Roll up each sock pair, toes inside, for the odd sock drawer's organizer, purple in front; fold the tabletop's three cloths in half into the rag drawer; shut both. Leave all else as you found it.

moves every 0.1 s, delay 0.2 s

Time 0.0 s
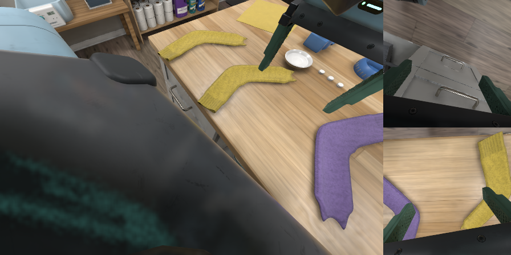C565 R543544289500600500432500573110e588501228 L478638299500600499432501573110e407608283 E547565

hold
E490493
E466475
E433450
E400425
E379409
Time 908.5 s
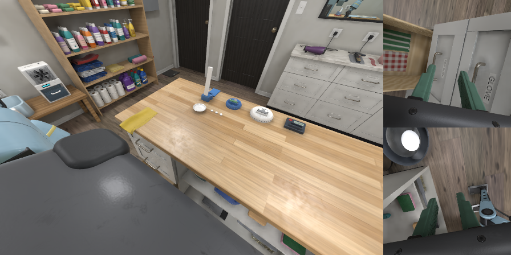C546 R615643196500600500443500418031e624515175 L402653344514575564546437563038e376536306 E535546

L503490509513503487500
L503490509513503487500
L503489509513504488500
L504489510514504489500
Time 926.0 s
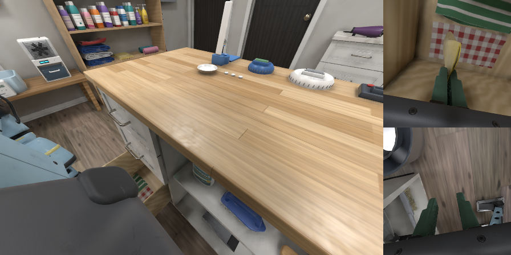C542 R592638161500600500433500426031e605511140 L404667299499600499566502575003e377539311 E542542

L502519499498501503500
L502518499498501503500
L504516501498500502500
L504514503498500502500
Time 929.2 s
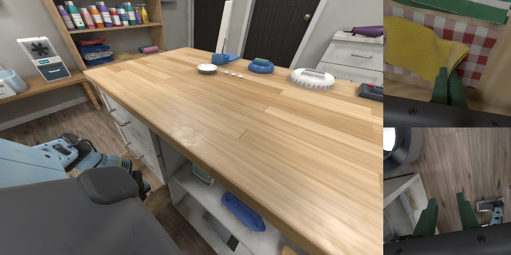C542 R592638161500600500433500426031e605510140 L429712324494600494567508574003e403586315 E542542

L506509507503500498500
L505508506502500498500
L505508505502500498500
L504507505502500498500
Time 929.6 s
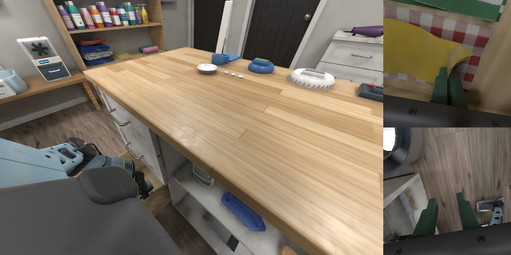C542 R592638161500600500433500426031e605510140 L431716327498600498567503574003e406590314 E542542

L503505504502500498500
L502503503
L502502502
L501501501
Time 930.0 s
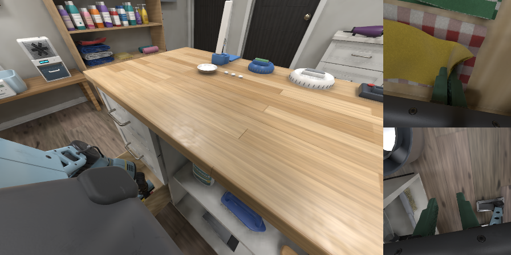C542 R592638161500600500433500426031e605510140 L433718328500600500567500574003e408592313 E542542

hold
hold
hold
hold
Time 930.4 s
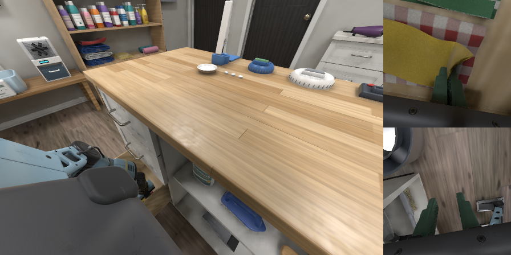C542 R592638161500600500433500426031e605510140 L433719328500600500567500574003e408592313 E542542

E495501
E482505
E471508
E471508
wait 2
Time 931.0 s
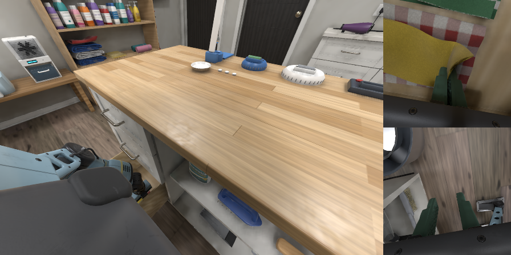C543 R597637168500600500439500421031e612510148 L426718323500600500561500579003e402591306 E538543

hold
hold
hold
hold
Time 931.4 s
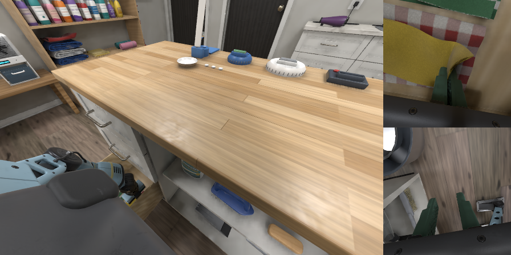C544 R599637173500600500443500418031e615510154 L421718320500600500557500582003e398591301 E535544

L500500500500500500510
L501500501500500500504
L501500502501500499500
L502500502501500499506e503499502
L501500502501500499513
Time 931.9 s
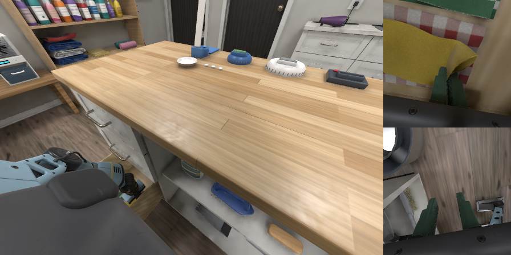C544 R599637173500600500443500418031e615510154 L421718320500600501557500582004e399591301 E535544

L503500504502500499500
R500500500 L503501503502500499500
L505500505503500498500
L505500508505500496500
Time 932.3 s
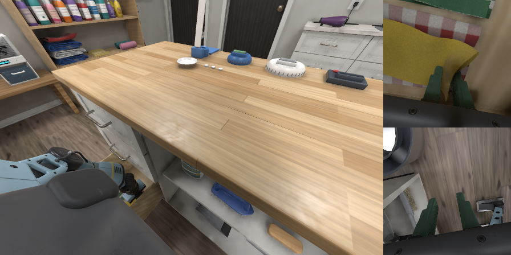C544 R599637173500600500443500418031e615510154 L423718322502600503557496582017e399591301 E535544

L506499510506500495500
L507498511507500495503
L508498511507500495500
L506497509506500496500
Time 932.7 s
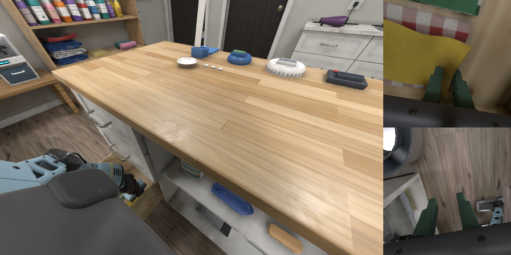C544 R599637173500600500443500418031e615510154 L425718326508599512557485581020e398592300 E535544

L503493505504500497500
L499488502503500498503
L497485500
L496484497e486486502
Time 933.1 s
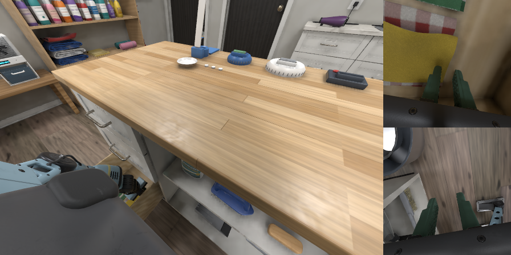C544 R599637173500600500443500418031e615510154 L427716328513598518556478580023e396592298 E535544

L493482495499500501500
L490480493499500502504
L486478489498500503500
L483476487498499504500
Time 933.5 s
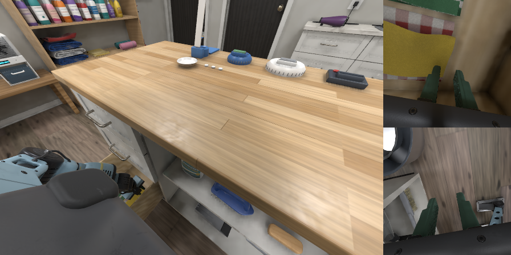C544 R599637173500600500443500418031e615510154 L424707326511598518556478580027e387584298 E535544

L482476486498499505500
L482476486497500505503
L482475486497500505500
L482475487498500505503
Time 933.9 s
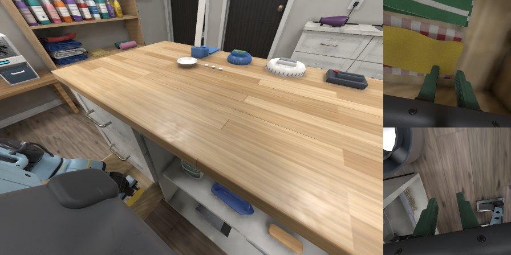C544 R599637173500600500443500418031e615510154 L416696320504599515557485581030e379574298 E535544

L480474489499500505500
L479471492499499505500
L478470493500499504500
L478470494500500504505
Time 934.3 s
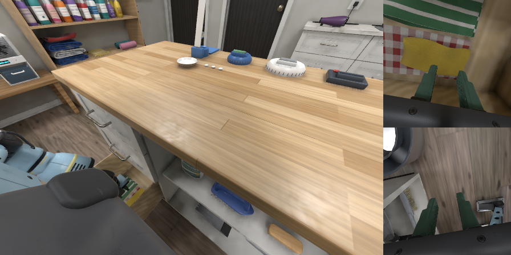C544 R599637173500600500443500418031e615510154 L409686316498599513557490581033e375565298 E535544

L477471494500500505500
L477470495500500505500
L478470494500500505500
L478470493500499505505
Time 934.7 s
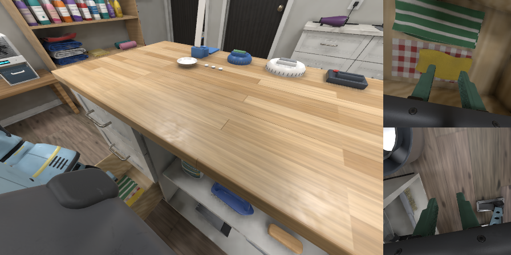C544 R599637173500600500443500418031e615510154 L398671313490599514557494582038e370547298 E535544

L478470494500499505500
L478470495500500505500e498468494
L481475495500500504500
L486482496500500502500
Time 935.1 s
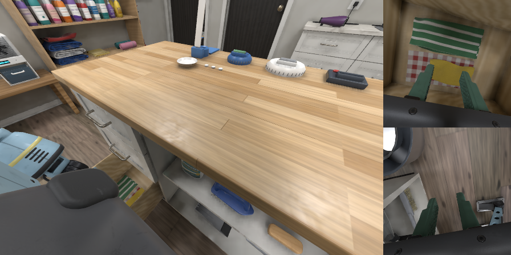C544 R599637173500600500443500418031e615510154 L388657311482597514557499582043e369532297 E535544

L492490497
L498497499500500501500
L500500500
hold
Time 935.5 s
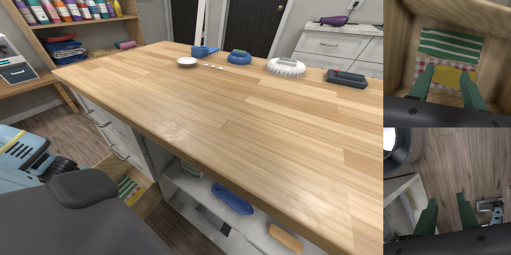C544 R599637173500600500443500418031e615509154 L384652310480597514557500582043e369526295 E535544

L500500500500500499497
L499500497499500497497
L497500494498501495493
L495499489496501491500e497490493
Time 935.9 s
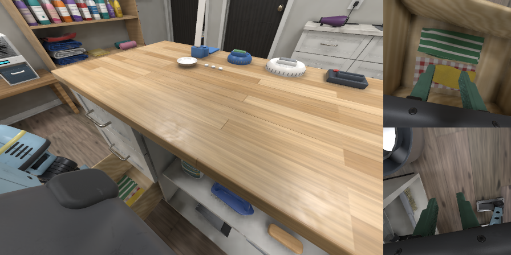C544 R599637173500600500443500418031e615509154 L384652309482597514557499582040e369525295 E535544

L493498485495501487492e496488490
L493498483494502484500e497488491
L493498482494502484500
L496498490496501490500
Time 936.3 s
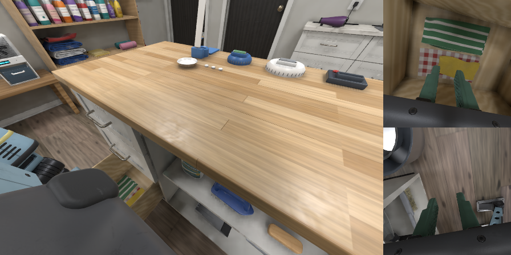C544 R599637173500600500443500418031e615510154 L382652303500600506558495581025e368521292 E535544

L498499496
L500500499500500499500
hold
hold
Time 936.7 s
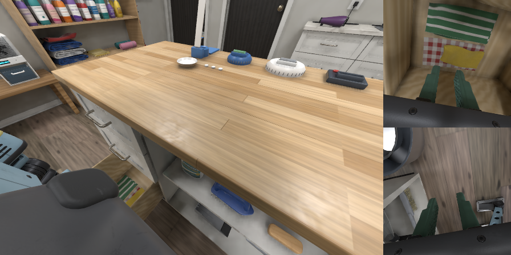C544 R599637173500600500443500418031e615510154 L380651300509600503558492581025e369520292 E535544

L497499492497501493491
L493498484494501486484e509499513
L491497481493502484500e510504516
L492496481494502483492e507508513
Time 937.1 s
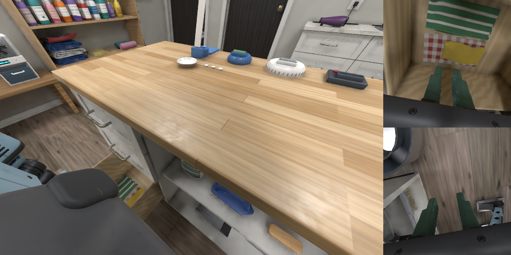C544 R599637173500600500443500418031e615510154 L379651297519598499558489581008e370519294 E535544

L491496479496501485500
L490497478499501487500
L488498478505500491500
L486500476509498494500
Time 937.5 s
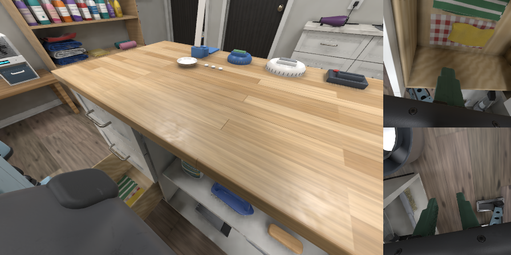C544 R599637173500600500443500418031e615510154 L375649288540591493556481580000e371523297 E535544

L485501474512498496500
L484501474513498498500
L483501474514497499500
L483501474514497498500
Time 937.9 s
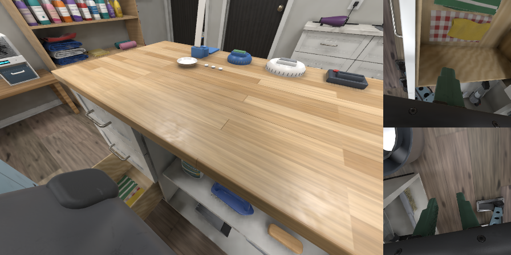C544 R599637173500600500443500418031e615510154 L370649278547588506553467578000e368528294 E535544

L484501475514497498500
L485503476514497499500
L487508479514496500500
L489515482514495500500
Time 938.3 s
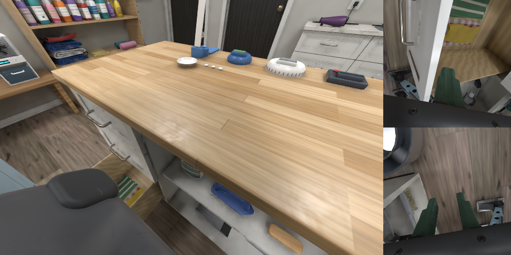C544 R599637173500600500443500418031e615510154 L362649267548584526548450572000e366541292 E535544

L491521486514494500500e499548476
L492524489514493500500
L494525491514492500500
L497527494512492500500
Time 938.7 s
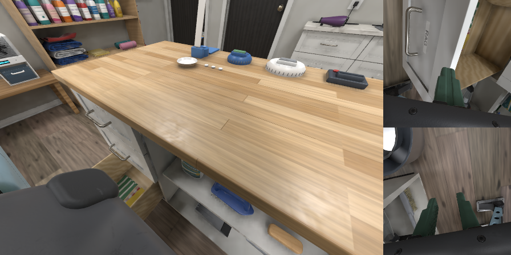C544 R599637173500600500443500418031e615510154 L357657259545575549543434561000e366567282 E535544

L500527499510493501500
L502527503509494501500
L503527505508494500500
L503527505507494500500
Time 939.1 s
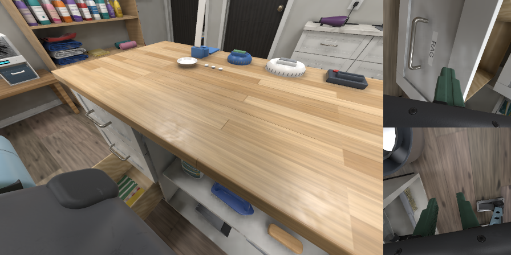C544 R599637173500600500443500418031e615510154 L357669258539565565538424553000e368581270 E535544

L503525505506495500500
L503523505506495500500
L502518504504496500500
L502511501503498501500
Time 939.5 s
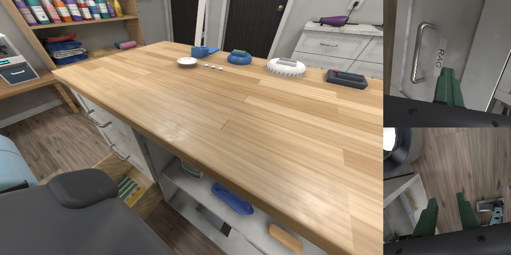C544 R599637173500600500443500418031e615510154 L358680260534558574533419548000e372591260 E535544

L500505501
L500502500500499500500
hold
hold
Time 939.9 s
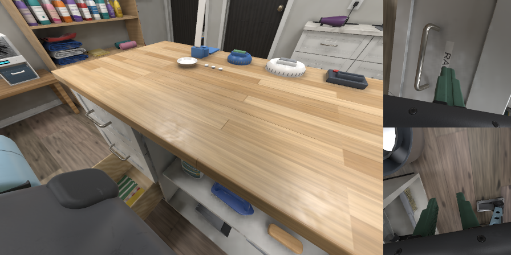C544 R599637173500600500443500418031e615510154 L358683261532556576533418547000e374593257 E535544

L501500501
L502501502
L503501504
L504501506
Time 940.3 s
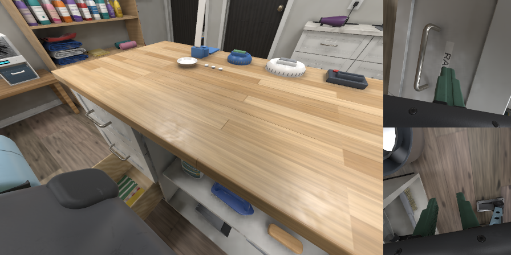C544 R599637173500600500443500418031e615510154 L359683261532556576533418547000e374593257 E535544

L505500507
L506501507
L507501509
L508500511
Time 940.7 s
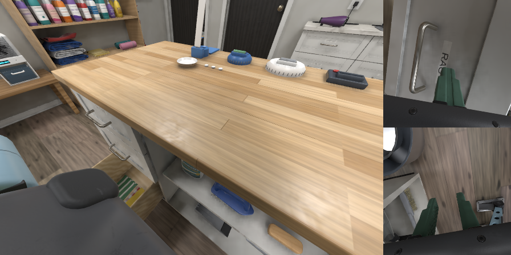C544 R599637173500600500443500418031e615510154 L361683264532556576533418547000e374592260 E535544

L511500515
L514500519
L516500522e503495521
L517500524
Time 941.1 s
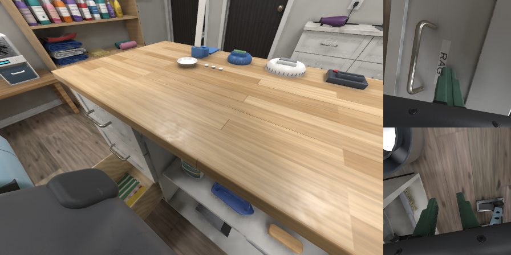C544 R599637173500600500443500418031e615510154 L365684270531557576533418547000e374590266 E535544

L517500524
L517500523
L517500524
L517499524
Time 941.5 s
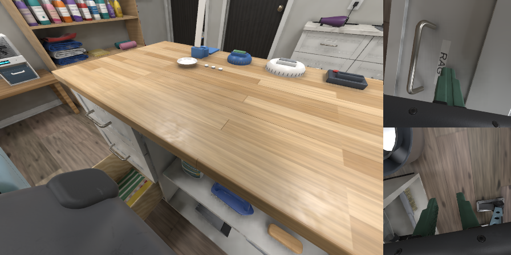C544 R600637173500600500443500418031e615510154 L372684279531557576533418547000e374588275 E535544

L517499524
L517499524
L517499524
L517499524
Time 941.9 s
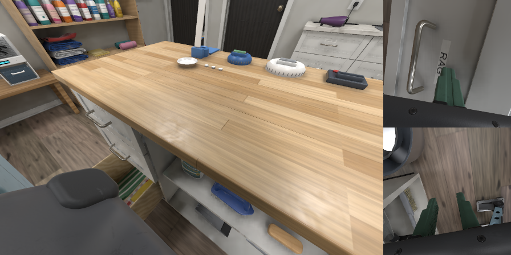C544 R599637173500600500443500418031e615510154 L378684289531557576533418547000e375584281 E535544

L517499524
L517499524e504495513
L517499524
L517499524
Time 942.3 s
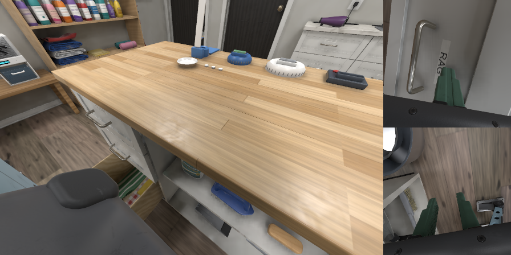C544 R600637173500600500443500418031e615510154 L385684298531557576533418547000e375581286 E535544

L517499524
L517499524
L517498524
L517498523
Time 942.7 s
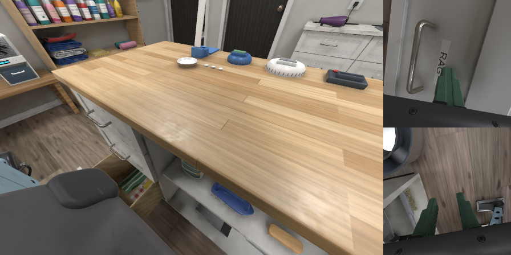C544 R599637173500600500443500418031e615510154 L391684307532557576533418547000e376579289 E535544

L517498524
L517499524
L517499524
L516499523e506499509
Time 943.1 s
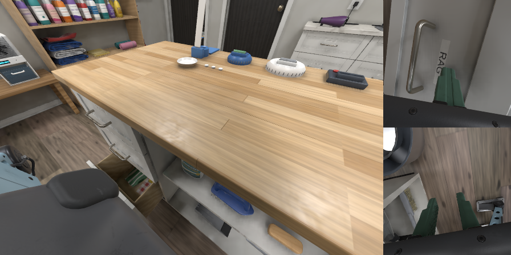C544 R599637173500600500443500418031e615510154 L399684318532557576533418547000e377577293 E535544

L517499524
L517499524
L517499524
L516499523
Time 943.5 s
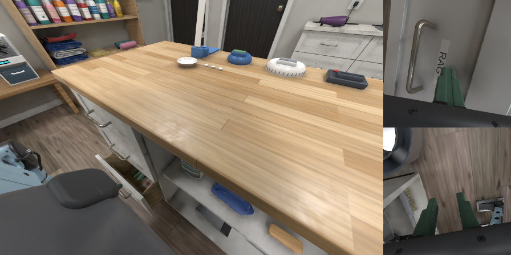C544 R599637173500600500443500418031e615510154 L406684327532557576533418547000e379576296 E535544

L515499521
L513499519
L510499515
L508499512
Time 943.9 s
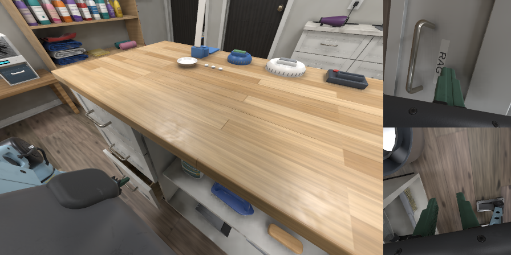C544 R599637173500600500443500418031e615510154 L412684336532557576533418547000e381576298 E535544

L506499509
L506499508
L506499507
L505499507
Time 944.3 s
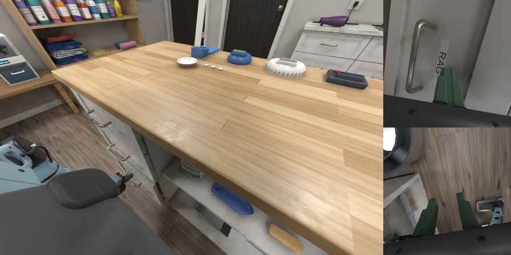C544 R599637173500600500443500418031e615510154 L415684340532557576533418547000e382576299 E535544

L504499506
L504499505
L503499504
L503499504
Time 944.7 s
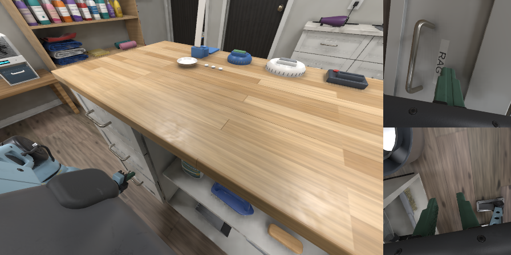C544 R599637173500600500443500418031e615510154 L417684342532557576533418547000e383577299 E535544

L502499503
L502499503
hold
L502499503
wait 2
L501499501
L500499499
L497499495
L494498491500500500510
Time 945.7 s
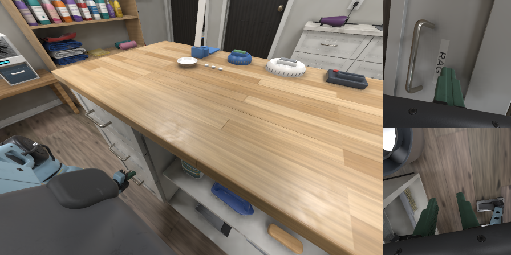C544 R599637173500600500443500418031e615510154 L417684343532557576533418547000e383577299 E535544

L490499486500500500507
L488498484500500500517e497495499
L486495481499500501500
L485492479498500501530
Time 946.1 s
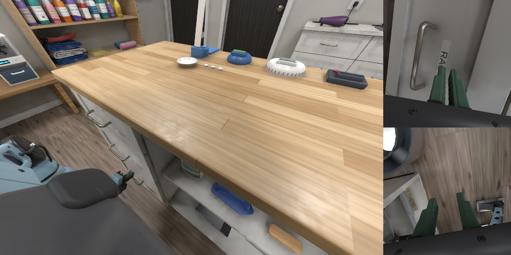C544 R599637173500600500443500418031e615510154 L415683340532556576533418547004e381576299 E535544

L483492475498500501500
L483491475498500501519
L483490474498500502500
L483490475498500502516
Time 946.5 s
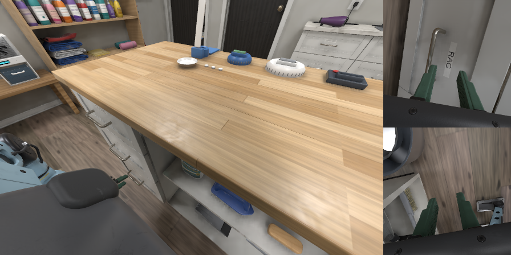C544 R600638173500600500443500418031e616510154 L408680329531559575534420549041e377571297 E535544

L483491476498500501500
L485492479498500501506
L489494484
L493496490
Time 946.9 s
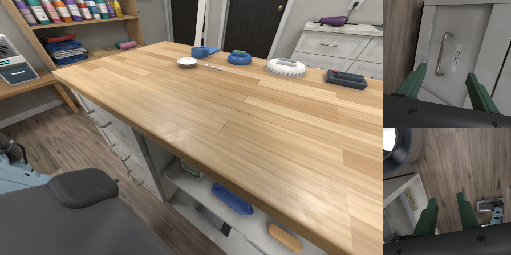C544 R599638173500600500443500418031e616510154 L400675318529562573536422552070e373566295 E535544

L496498495
hold
hold
hold
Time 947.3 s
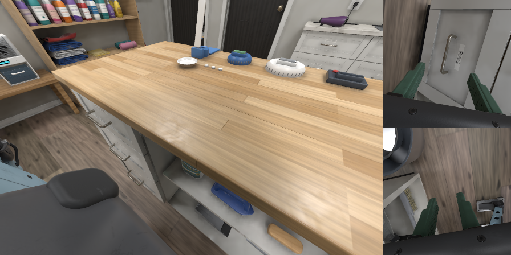C544 R599638173500600500443500418031e615510154 L397674314529563572536423552070e373565295 E535544

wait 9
E498499
E482489
E454472
E427456
E416449
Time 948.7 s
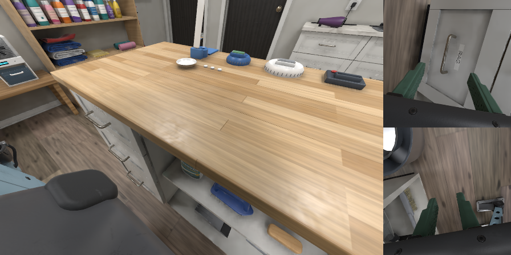C543 R601638176500600500446500416031e618510158 L394674311526563573534423553070e370565290 E533543

E429457
L500500500499500500500
hold
L500500500
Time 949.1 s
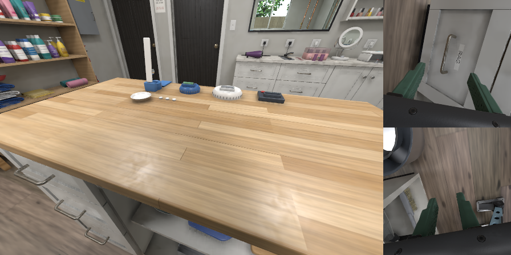C532 R612642206500600500473500404031e634514193 L375678275504563578517423561070e358569248 E516532

hold
hold
hold
hold
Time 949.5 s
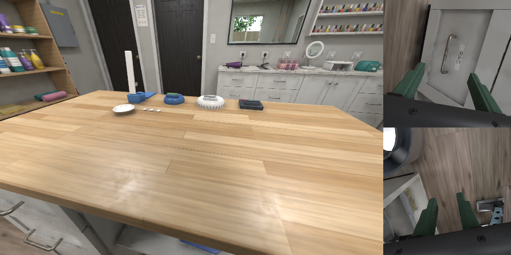C530 R613643213500600500479500402031e636515202 L372679266499563577513423563070e357570238 E512530

hold
hold
hold
hold
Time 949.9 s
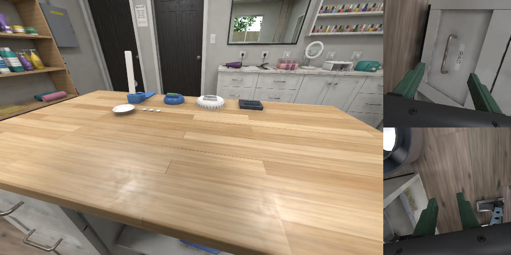C530 R613643213500600500479500402031e636515202 L372679266499563577513423563070e357570238 E512530

hold
hold
